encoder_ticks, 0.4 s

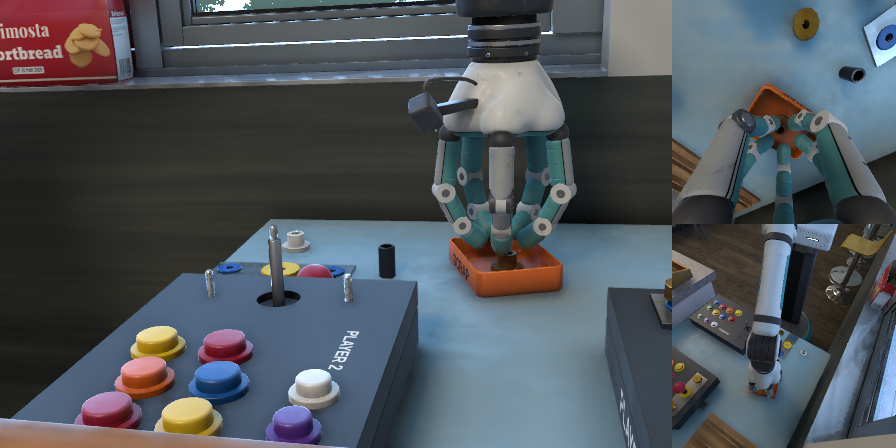R joints -12 73 52 0 55 -66, 751 145 843, 0 0 -100, 22 98 0, 26, tips 0 -21 147, 21 -7 147, 12 17 147, -13 17 146, -20 -6 146. Torso joints 765. Base. Camera 619 -515 1050, -2 96 -28, 100 1 -5
1914,2882,2637,2050,2670,1300,26,0,-21,147,21,-7,147,12,17,147,-13,17,146,-20,-6,146,765,0,0,2048

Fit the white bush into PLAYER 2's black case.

1869,2757,2857,2050,2575,1346,26,0,-21,146,20,-7,147,12,17,147,-13,16,147,-20,-6,146,765,0,0,2048
